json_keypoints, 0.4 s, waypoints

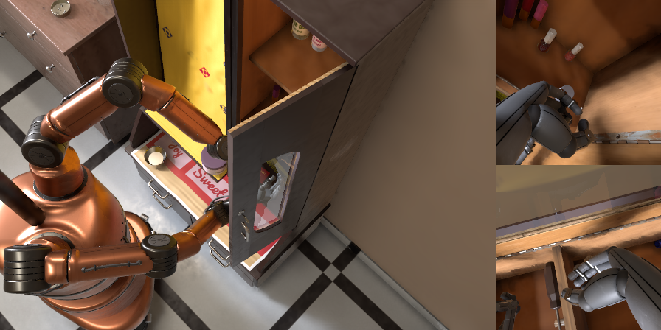R 668 129 911, 42 47 78, 88 0 -47, 13, tips 12 27 104, 18 52 105, 3 52 105, -11 53 103. L 712 144 1048, 89 -44 -14, -29 -77 56, 3, tips 14 -28 91, 15 -50 92, 6 -37 61, -8 -34 55. Camera 537 -463 2425, 3 39 -92, 100 -1 3
{"right": {"points": [617.2, 73.3, 817.2, 653.2, 129.4, 918.3, 682.0, 129.3, 902.7], "thumb": [12.3, 26.9, 104.3], "index": [17.7, 52.2, 105.3], "middle": [3.4, 52.3, 105.5], "ring": [-10.5, 53.1, 102.5]}, "left": {"points": [605.2, 196.4, 1064.9, 708.5, 135.2, 1054.5, 715.2, 152.8, 1041.7], "thumb": [14.5, -28.0, 90.7], "index": [15.3, -50.3, 91.8], "middle": [5.6, -36.5, 60.6], "ring": [-8.4, -33.5, 54.6]}}

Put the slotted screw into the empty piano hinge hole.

{"right": {"points": [617.2, 72.9, 816.9, 653.2, 129.1, 918.0, 682.0, 129.0, 902.4], "thumb": [12.2, 26.5, 104.6], "index": [17.6, 51.8, 105.5], "ring": [-10.5, 53.0, 102.6]}, "left": {"points": [605.9, 197.1, 1089.7, 692.2, 130.8, 1037.3, 701.6, 155.0, 1029.2], "thumb": [14.4, -25.6, 90.9], "index": [15.1, -52.8, 91.9], "middle": [5.6, -36.5, 62.6], "ring": [-8.4, -33.5, 55.0]}}
